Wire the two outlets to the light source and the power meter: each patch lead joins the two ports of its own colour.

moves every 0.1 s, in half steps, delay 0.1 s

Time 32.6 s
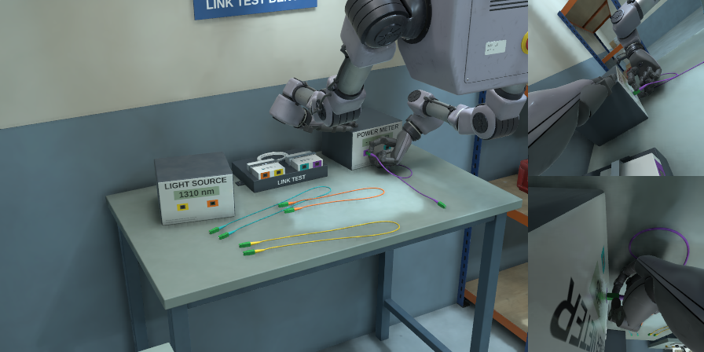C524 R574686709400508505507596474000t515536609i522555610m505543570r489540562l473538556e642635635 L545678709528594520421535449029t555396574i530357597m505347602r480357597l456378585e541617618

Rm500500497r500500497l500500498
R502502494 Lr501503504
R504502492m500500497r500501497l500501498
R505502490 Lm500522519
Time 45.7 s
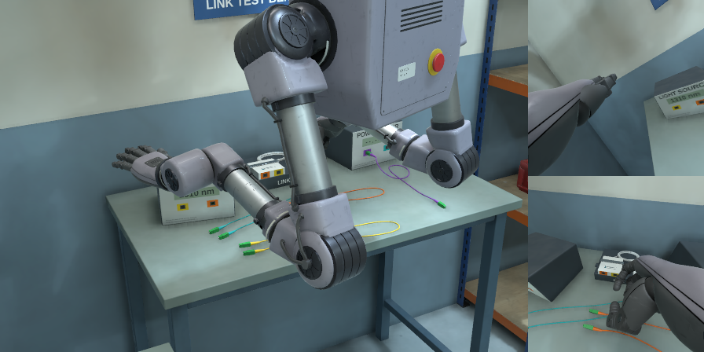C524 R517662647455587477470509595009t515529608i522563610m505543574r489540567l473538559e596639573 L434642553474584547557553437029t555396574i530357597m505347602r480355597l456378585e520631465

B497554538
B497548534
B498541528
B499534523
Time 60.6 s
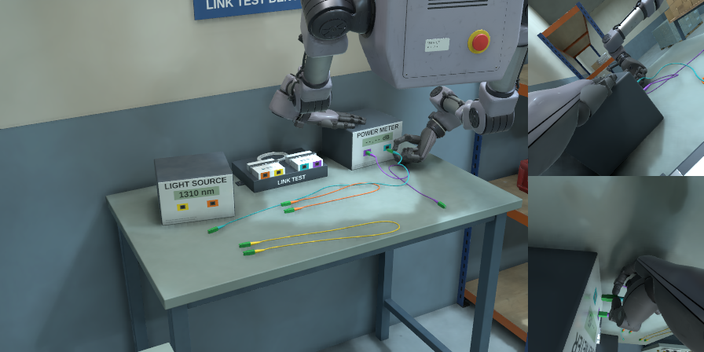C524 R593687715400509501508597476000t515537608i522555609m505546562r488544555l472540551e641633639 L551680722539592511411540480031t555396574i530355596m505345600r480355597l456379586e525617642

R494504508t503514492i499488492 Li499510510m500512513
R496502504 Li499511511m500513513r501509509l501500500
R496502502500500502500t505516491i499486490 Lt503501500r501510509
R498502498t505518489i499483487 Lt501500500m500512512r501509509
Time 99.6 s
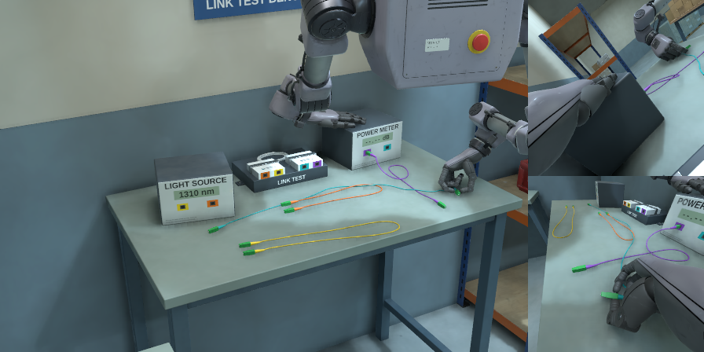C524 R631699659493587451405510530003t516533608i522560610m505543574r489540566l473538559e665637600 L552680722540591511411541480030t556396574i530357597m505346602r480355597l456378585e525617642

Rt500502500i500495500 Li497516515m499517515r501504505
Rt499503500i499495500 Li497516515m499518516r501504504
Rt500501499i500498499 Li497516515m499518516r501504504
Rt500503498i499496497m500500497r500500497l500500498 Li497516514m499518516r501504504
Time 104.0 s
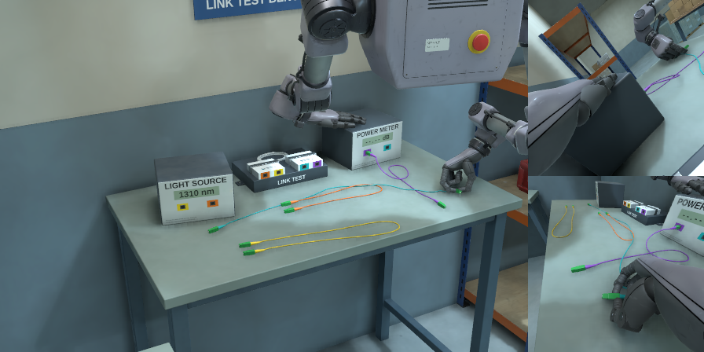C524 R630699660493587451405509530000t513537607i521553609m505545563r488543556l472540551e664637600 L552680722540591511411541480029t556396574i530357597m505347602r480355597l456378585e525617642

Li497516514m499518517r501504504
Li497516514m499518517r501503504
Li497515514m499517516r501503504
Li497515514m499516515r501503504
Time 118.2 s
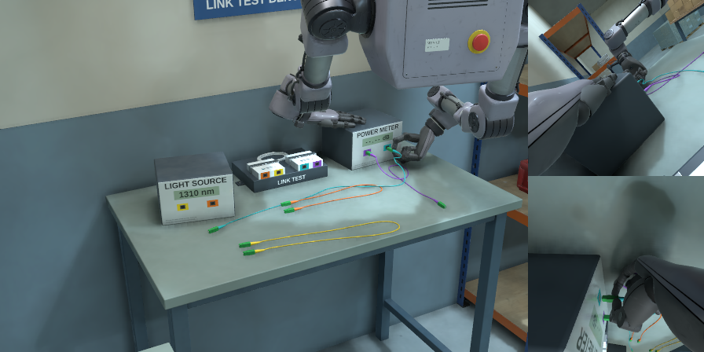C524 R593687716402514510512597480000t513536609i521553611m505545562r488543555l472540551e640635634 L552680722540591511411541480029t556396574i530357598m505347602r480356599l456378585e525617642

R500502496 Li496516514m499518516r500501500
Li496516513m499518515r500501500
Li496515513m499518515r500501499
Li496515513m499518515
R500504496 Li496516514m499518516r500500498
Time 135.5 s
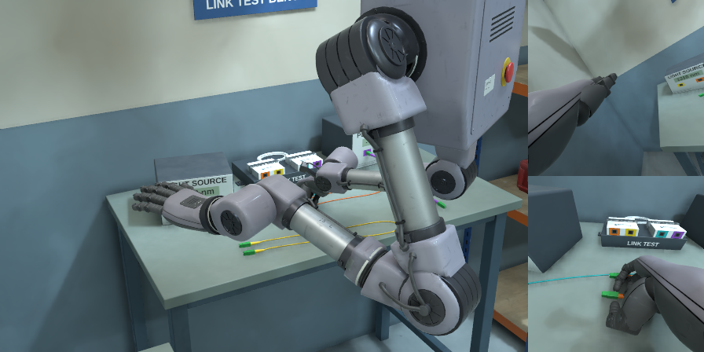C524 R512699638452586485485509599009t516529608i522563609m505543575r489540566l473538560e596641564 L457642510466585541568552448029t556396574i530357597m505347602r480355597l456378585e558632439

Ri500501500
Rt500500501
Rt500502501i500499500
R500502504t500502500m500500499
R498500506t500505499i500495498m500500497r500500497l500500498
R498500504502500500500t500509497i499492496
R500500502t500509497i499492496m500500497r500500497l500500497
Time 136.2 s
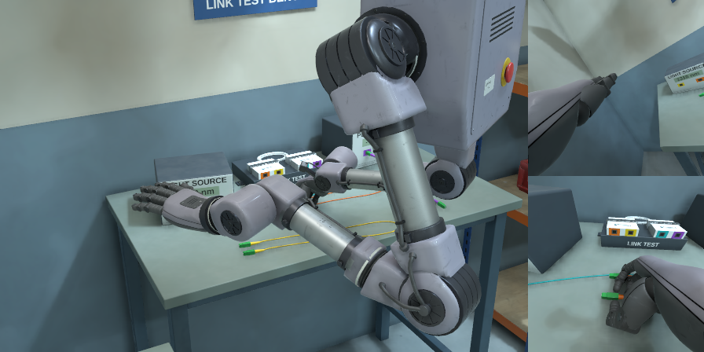C524 R512700639452586485486509599005t516531608i522561609m505544573r489540566l473538559e595641564 L457642510466585541568552448029t556396574i530357597m505347602r480355597l456378585e558632439

Rt501507498i500494498m500500497r500500497
Rt501503499i500498500m500500497r500500497l500500498
Rt500501500i500499501m500500497r500500497l500500498
Rm500500497r500500497l500500498
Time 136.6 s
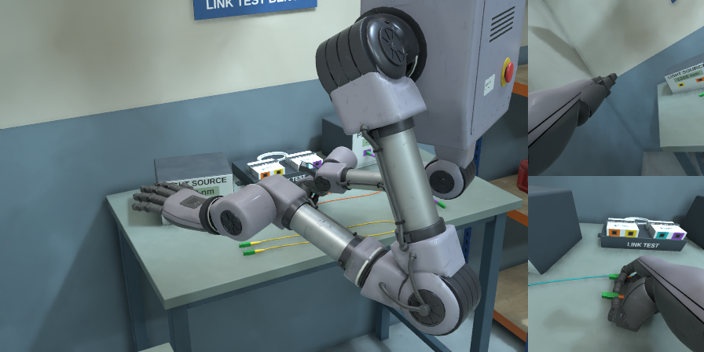C524 R512699639452586486485508599000t516537607i522556607m505544569r489540561l473538556e595641564 L457642510466585541568552448029t556396574i530357597m505347602r480355597l456378585e558632438

Rt500502500i500498500m500500497l500500498
Ri500497500m500500497r500501498l500501498
Rt500503499l500501498
R500500498i500497499m500501498r500501499
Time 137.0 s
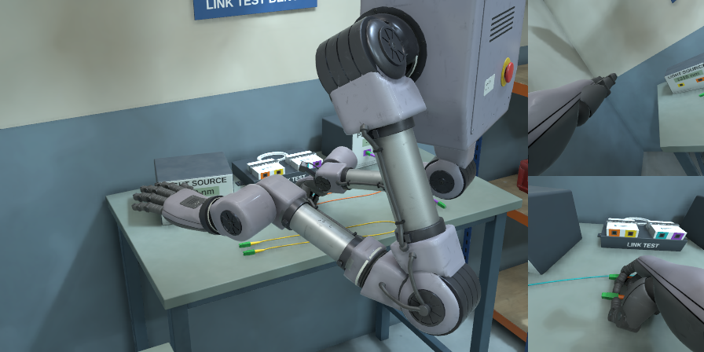C524 R512699639452586486485508599000t516536607i522556608m505544566r488541558l473538554e595641564 L457642510466585541568552448029t556396574i530357597m505347602r480355597l456378585e558632439

R500500498t500504499r500501499l500501499
Rr500501499
Rl500501499
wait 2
R500492500
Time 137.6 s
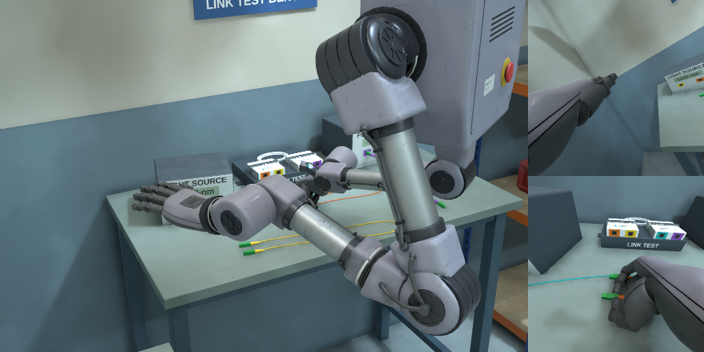C524 R512699639452587486485508599000t515536608i522556609m505545564r488542557l472540551e595641564 L457642510466585541568552448029t556396574i530357597m505347602r480355597l456378585e558632439

R500482500
R500468500
R500458500
R500452500
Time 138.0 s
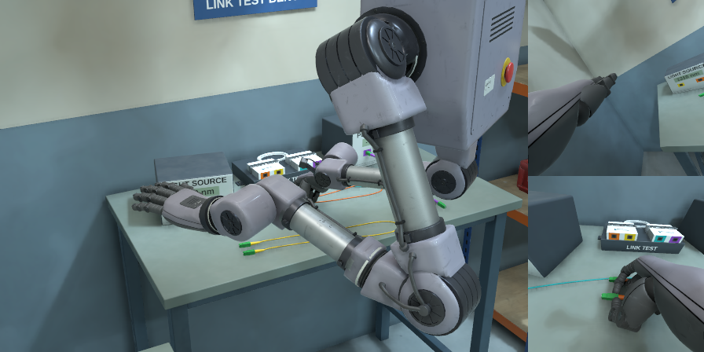C524 R512695639452586486486508599000t515537608i522556609m505545564r488542557l472540551e596641564 L457642510466585541568552448029t556396574i530357597m505347602r480355597l456378585e558632438

R500456500
R500474500
R500492500
hold
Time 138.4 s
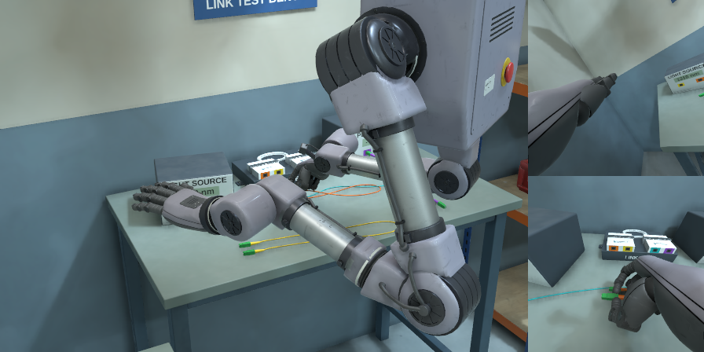C524 R512687639452587486486508599000t515537608i522556609m505545564r488542557l472540551e597641564 L457642510466585541568552448029t556396574i530357597m505347602r480355597l456378585e558632438

hold
R496498508486510505500t501507497i499494497m500500501l500500501
R491496515469522510500t502511495i499490495
R491494521459532515500t502512494i499489494m500500499l500501500
R491498519453536517500
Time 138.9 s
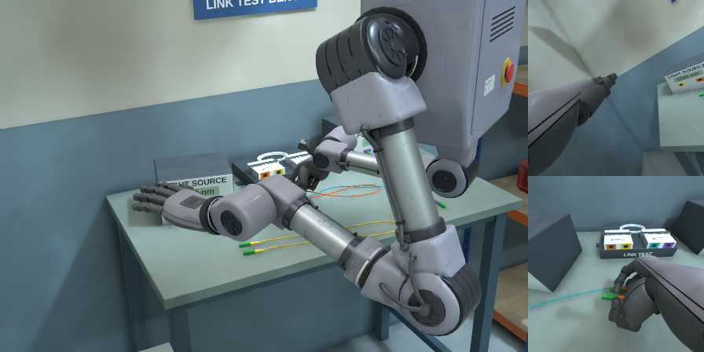C524 R511686640447583480493519598000t515537608i522556609m505545564r488542557l472540552e596640567 L457642510466585541568552448029t556396574i530357597m505347602r480355597l456378585e558632438

R493498518449538517500r500501499l500500499
R493498518449538517500t503513493i499488492
R491498515449538519500t503516492i499486491
R493498514449538519500t504519489i499483488
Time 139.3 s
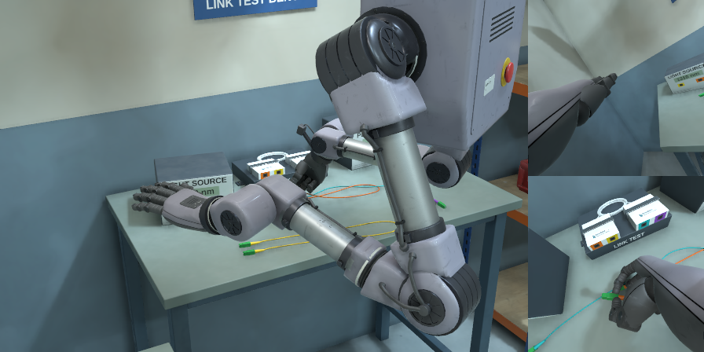C524 R508685644430565470514554583000t515537608i522556609m505545563r488543556l472540551e596639577 L457642510466585541568552448029t556396574i530357597m505347602r480355597l456378585e558632438

R493498514451538517500t504521487i498481486
R493498514449538517500t504519489i499482488
R491498513449538519500t504518490i499483489m500501499
R491498515451538519500t504519489i499482488
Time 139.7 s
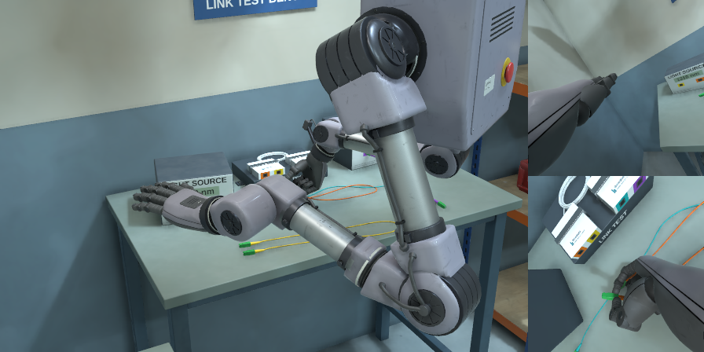C524 R506684646414542472525583550000t515538608i522556609m505545563r488543556l472540551e597636586 L457642510466585541568552448029t556396574i530357597m505347602r480355597l456378585e558632438

R493500516449538519500
R491500515449538519500t503514493i499486492r500500499l500501499
R491500517451538517500t503515492i499485491
R489502517451538517500t503513493i499488492
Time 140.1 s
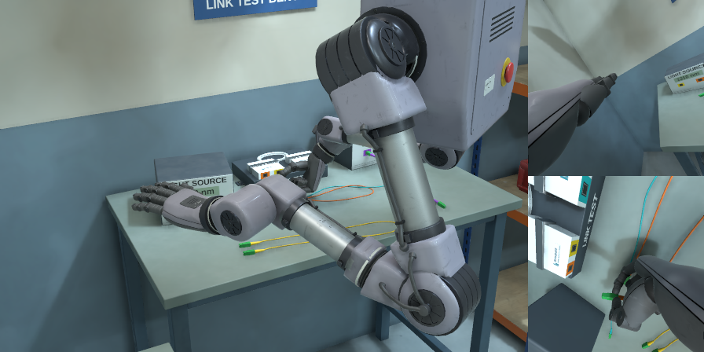C524 R503683650403521487520598508000t515537608i522555610m505546562r488543556l472540551e599634592 L457642510466585541568552448029t556396574i530357597m505347602r480355597l456378585e558632438

R487504521459530515500i499488492
R486504525469522510500t503516491i499485490
R486506525484512505500t503513493i499488492
R491508521494504502500r500500501
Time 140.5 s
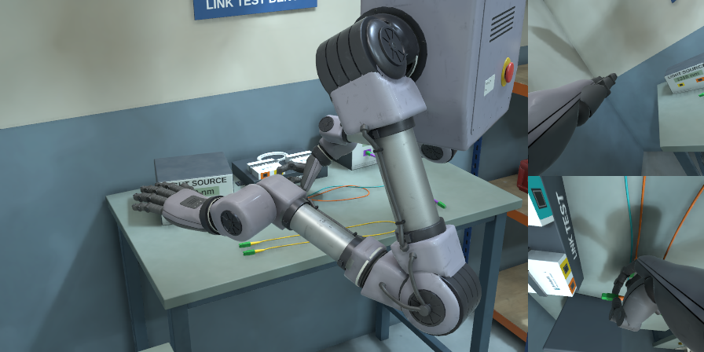C524 R500683656401509506507596474000t514537608i522555610m505546562r488543555l472541550e597632597 L457642510466585541568552448029t556396574i530357597m505347602r480355597l456378585e558632439

R495506512
Rl500499501
hold
hold
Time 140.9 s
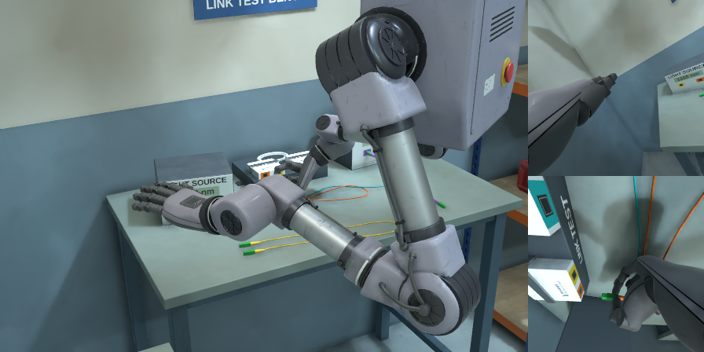C524 R499684659401508508506596471000t515537608i522555610m505546562r488543556l472540551e594631599 L457642510466585541568552448029t556396574i530357597m505347602r480355597l456378585e558632439

R493508512506500498500
R486514525510500497500
R482510533510500497500
R482506533510500497500
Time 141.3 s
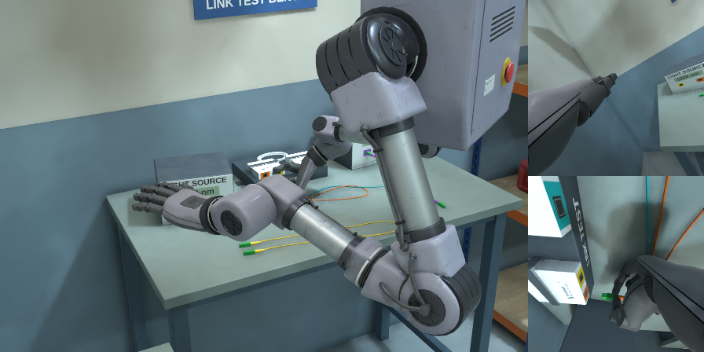C524 R497686662401509508507597476000t515537608i522555610m505546562r488543556l472540551e590630600 L457642510466585541568552448029t556396574i530357597m505347602r480355597l456378585e558632439

R486504527
R491502519
R495500516
R495500512
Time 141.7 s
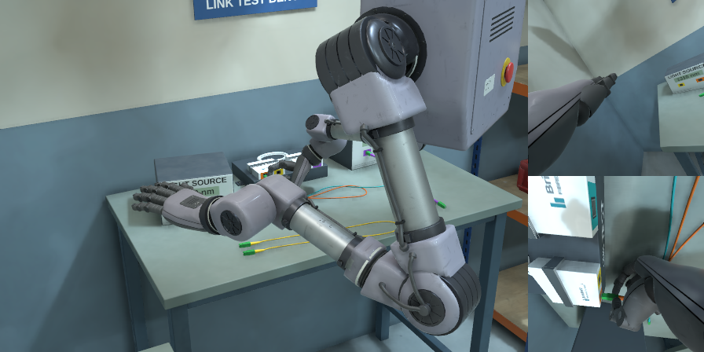C524 R494687668401510508508598480000t514537608i522555610m505546562r488543556l472540551e584628603 L457642510466585541568552448029t556396574i530357597m505347602r480355597l456378585e558632439

Rt503515492i499486491
Rt505517490i499484489
Rt506520489i499482487
Rt506522487i498480485
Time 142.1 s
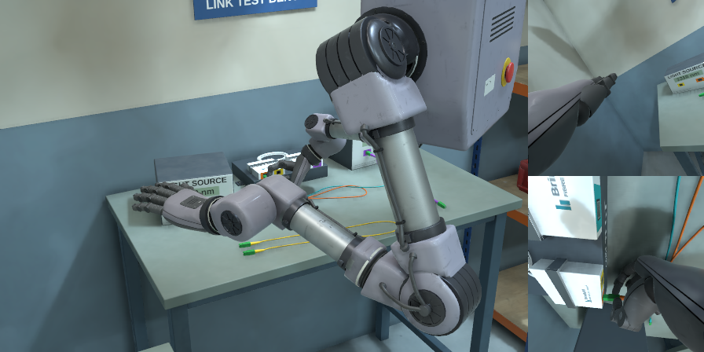C524 R494687668401510508508598480000t513537608i522555610m505546562r488543556l472540551e582627604 L457642510466585541568552448029t556396574i530357597m505347602r480355597l456378585e558632438

R498496506t507525483i498477481
R496494508t507526482i498476480
R493490510
R491488515
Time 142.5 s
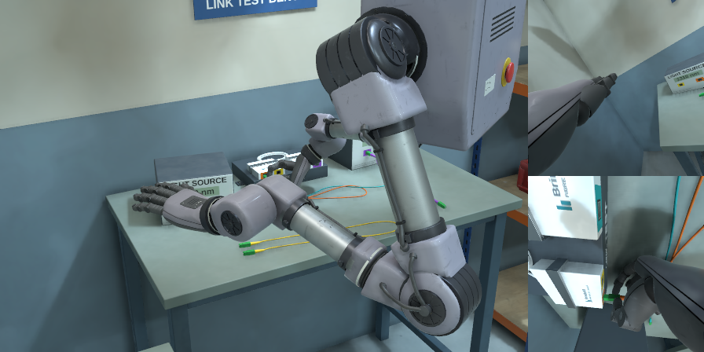C524 R494687668401510508509597479000t512538608i522555610m505546562r488543556l472540551e582627604 L457642510466585541568552448029t556396574i530357597m505347602r480355597l456378585e558632439

R491488517
R491490519
R489490521
R487490523
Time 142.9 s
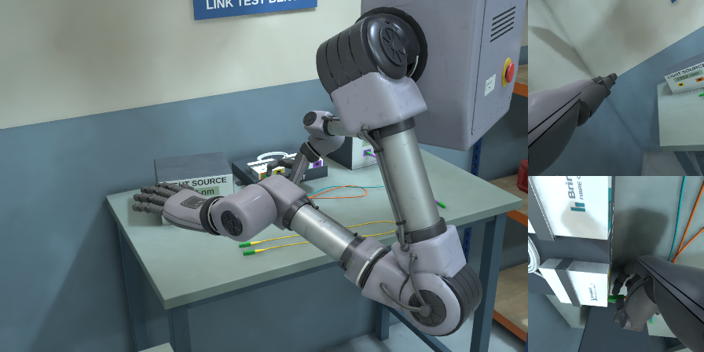C524 R494686671401511508509597479000t509539607i522555610m505546562r488543556l472540551e580625606 L457642510466585541568552448029t556396574i530357597m505347602r480355597l456378585e558632438

R487492521
Rt507515493i499486493
Rt507515493i499487495
Rt503491508i501509510m500499501
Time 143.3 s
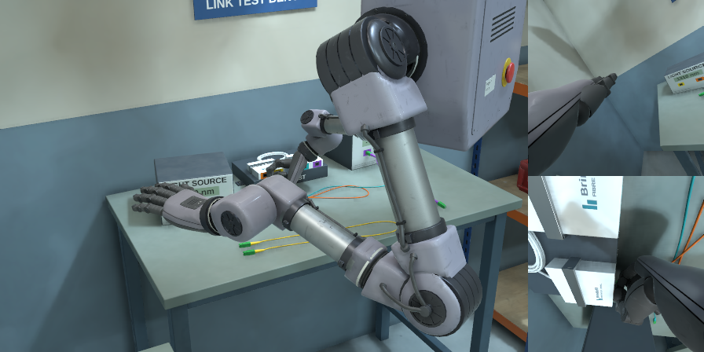C524 R492686672401511508509597479000t512553601i520540600m505546562r488543556l472540551e577623608 L457642509466585541568552448029t556396574i530357597m505347602r480355597l456378585e558632438

Rm500498505r500498504l500499503
R496496506500500500500m500498508r500497506l500498505
R496498506m500499508r500498507l500498506
Rt503494503i501509506m500500506r500499505
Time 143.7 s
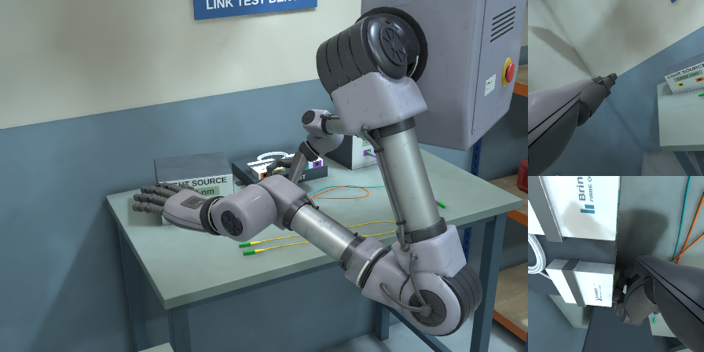C524 R493686672401511509509597479000t512549605i520541603m505543569r489541561l473538555e579624607 L457642510466585541568552448029t556396574i530357597m505347602r480355597l456378585e558632438

Ri501509506r500500503l500500503
Rt503493503i501510506m500500502r500500502l500500502
Rt502493504
R496494504t501492504i501511507m500500501
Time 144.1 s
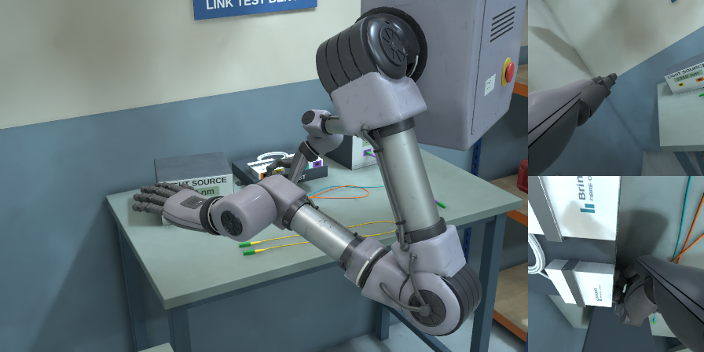C524 R493686672401511509509597479000t512548605i521542603m505543573r489540565l473538559e578624607 L457642510466585541568552448029t556396574i530357597m505347602r480355597l456378585e558632439

R500486496t500488504i501515507
R505478486t501482504i502521507r500500501
R509476479t500480504i502521504
R511480477t502488501i501511501
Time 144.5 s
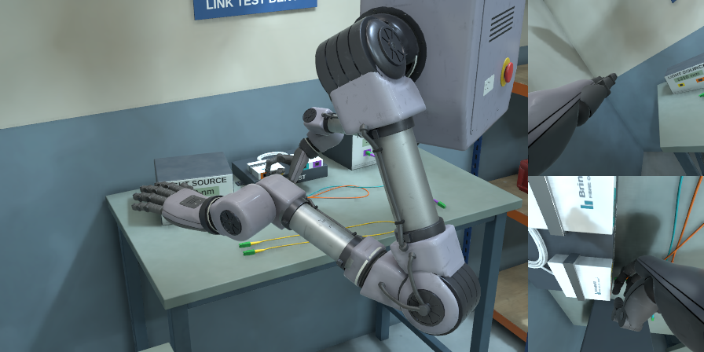C524 R493683670401511508509597479001t512535608i522559610m505543574r489540566l473538559e582626606 L456642510466585541568552448029t556396574i530357597m505347602r480355597l456378585e558632439

R509480479t502495500i500503500
R509478479t502499499
R509478479
R509482483t501501500i500499500
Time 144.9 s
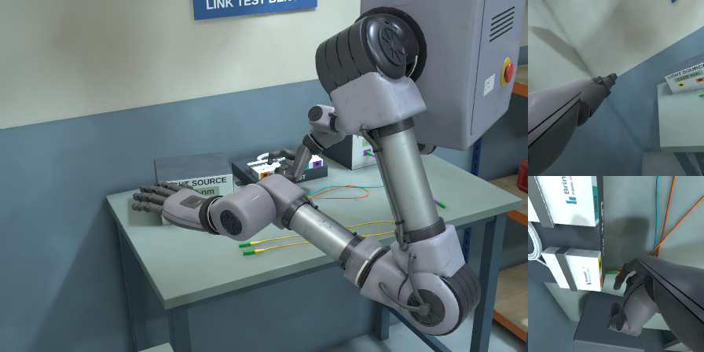C524 R496678665401511508509597479011t514528608i523565610m505543574r489540566l473538559e589629602 L457642510466585541568552448029t556396574i530357597m505347602r480355597l456378585e558632438

Rt501501500
hold
R500500500t501501500i500499500
hold
R508502500502500496500
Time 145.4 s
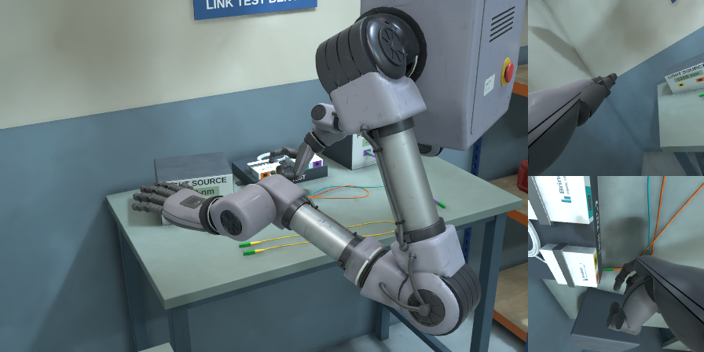C524 R497676664401511508509597479010t515529608i522564610m505543574r489540566l473538559e592630601 L457642510466585541568552448029t556396574i530357597m505347602r480355597l456378585e558632438

R522506503507500486500
R538510504512500473500
R550512505519502459500
R554514507523502449500
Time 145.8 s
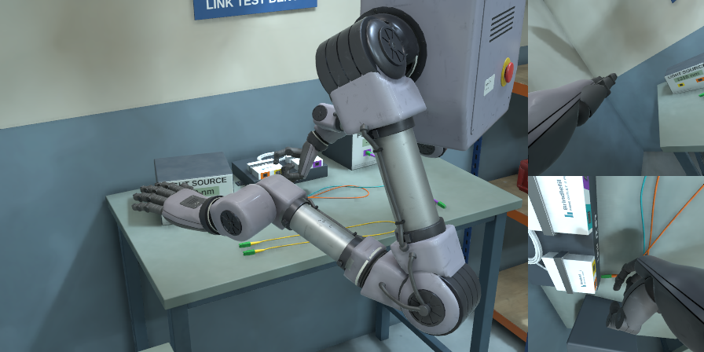C524 R501678664403521509519597484009t515529609i522564610m505543574r489540566l473538559e594631599 L457642510466585541568552448029t556396574i530357597m505347602r480355597l456378585e558632438

R552514507524504443500
R548510507526504443500
R546510507526504443500
R546512505526504441500
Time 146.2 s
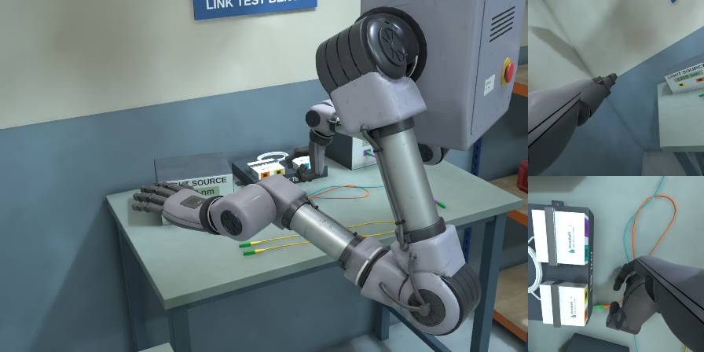C524 R513682666418554517555583499009t515529608i522564610m505543574r489540566l473538559e591633594 L457642510466585541568552448029t556396574i530357597m505347602r480355597l456378585e558632439

R544514505526504439500
R544512505526502441500
R548514505526502443500
R548514505523504447500
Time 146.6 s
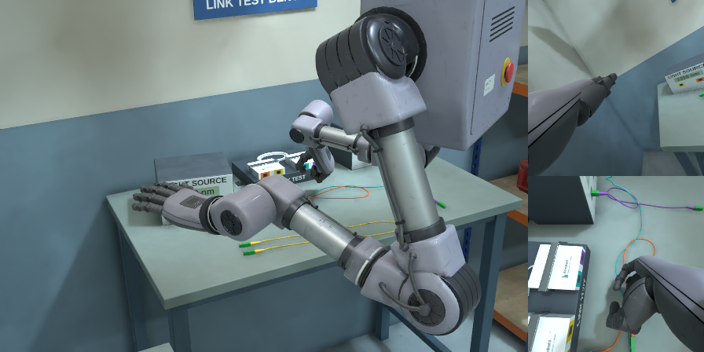C524 R525685668448579531585551511009t515529608i522564610m505543574r489540566l473538559e580635587 L456642510466585541568552448029t556396574i530357597m505347602r480355597l456378585e558632439

R548514505521504451500
R540512504516502461500
R532510504512500475500
R522506503507500486500
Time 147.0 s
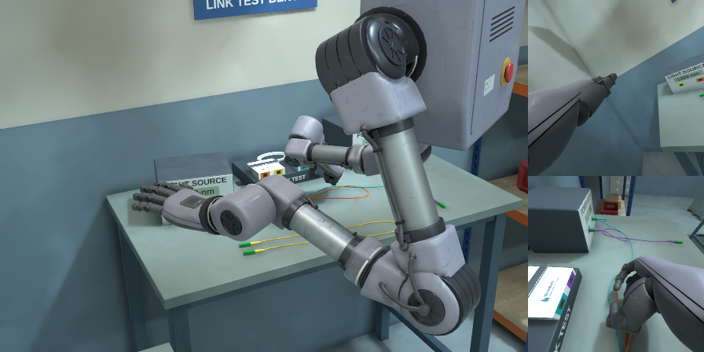C524 R536688670478587545597517515009t515529608i522564610m505543574r489540566l473538559e575635584 L457642510466585541568552448029t556396574i530357597m505347602r480355597l456378585e558632439

hold
R502502500
hold
R500500500500500498500
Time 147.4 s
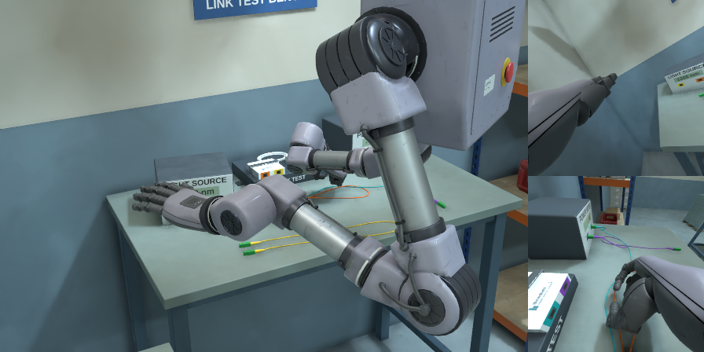C524 R539689670483586547598510515009t515529608i522564610m505543574r489540566l473538559e575635584 L457642510466585541568552448029t556396574i530357597m505347602r480355597l456378585e558632439

hold
hold
R500500500 B500500503
B500500515
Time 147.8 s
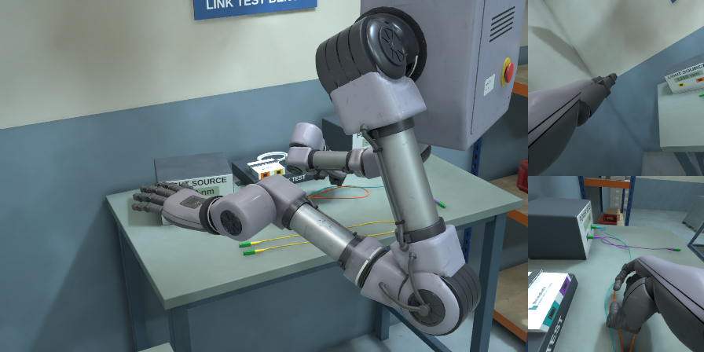C524 R539689670484587547598509515009t515529608i522564610m505543574r489540566l473538559e575635584 L457642510466585541568552448029t556396574i530357597m505347602r480355597l456378585e558632439

B501499532
B501499548
B502499557
B502499559
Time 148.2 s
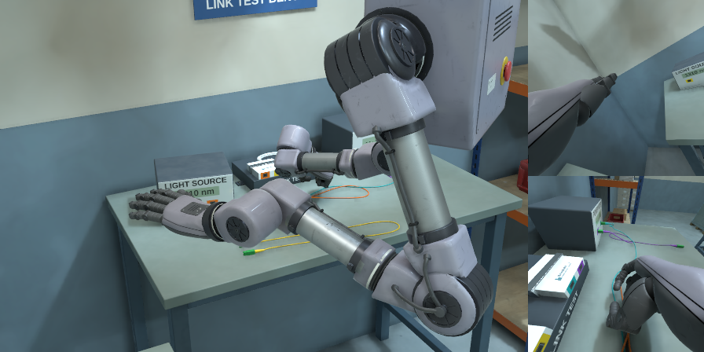C524 R525689667480587546597510524009t515529608i522564610m505543574r489540566l473538559e568635584 L457642501463585538572552454029t556396574i530357597m505347602r480355597l456378585e564632438

B502499552
B501499539
B500500522
hold
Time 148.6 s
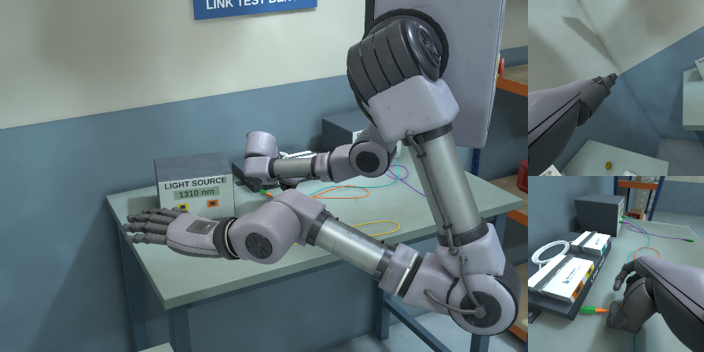C524 R500689659473587542592509539009t515529608i522564610m505543574r489540566l473538559e556635583 L459642483457584532578552466029t556396574i530357597m505347602r480355597l456378585e574632438

hold
hold
hold
hold
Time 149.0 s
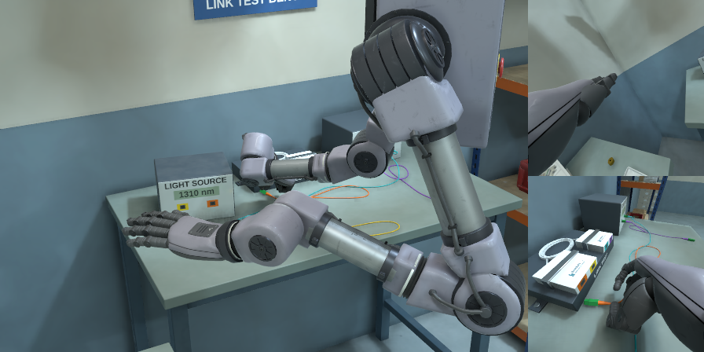C524 R499689658473587542591509539009t515529608i522564610m505543574r489540566l473538559e555635583 L459642482457585531578552467029t556396574i530357597m505347602r480355597l456378585e575632438

R491508513498500502500
R480518527496500504500
R474526536496500506500
R476530535496500508500
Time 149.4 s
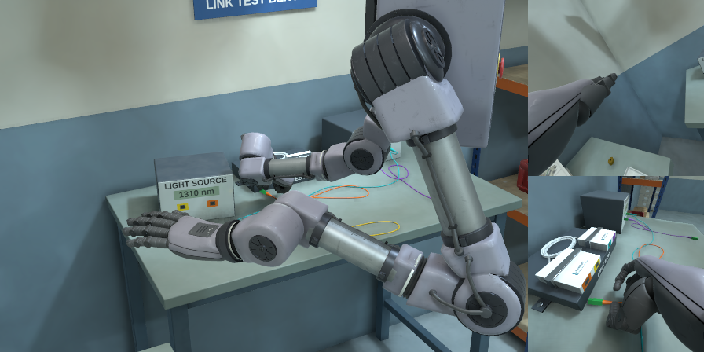C524 R497691661472587541591511539009t515529608i522564610m505543574r489540566l473538559e552633586 L459642482457585531578552467029t556396574i530357597m505347602r480355597l456378585e575632438

R485530521496500506500
R493526510
R500520500
R500512498t500501500i500498500
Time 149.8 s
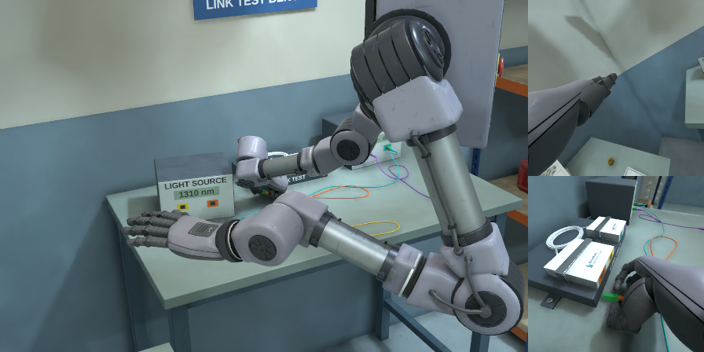C524 R493698666469587539591516539009t515529608i522564610m505543574r489540566l473538559e546629590 L459642482457585531578552467029t556396574i530357597m505347602r480355597l456378585e575632438

R498506498i500499500
R496502498t501503499i500497499m500500498r500500498l500500499
Rt501505498i500495498m500500497r500500497l500500497
Rm500500497r500500497
